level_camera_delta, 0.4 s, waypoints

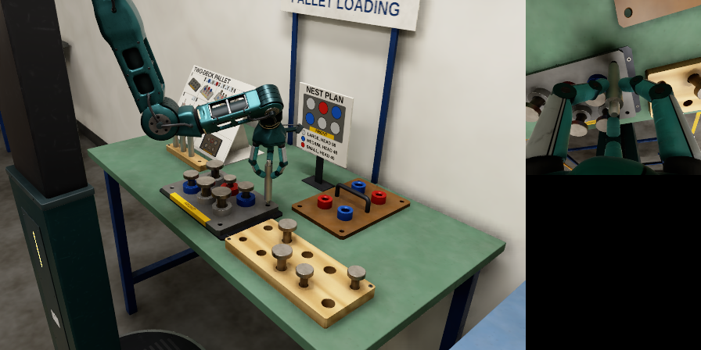R 23 561 1146, -1 100 0, -10 0 -99, 15, tips 0 -15 151, 14 8 151, -14 8 151. Base. Camera 1511, 1 45 90, 100 -1 0

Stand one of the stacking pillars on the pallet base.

R499517500500500500485t500520489i474485481m524486483 B500500500
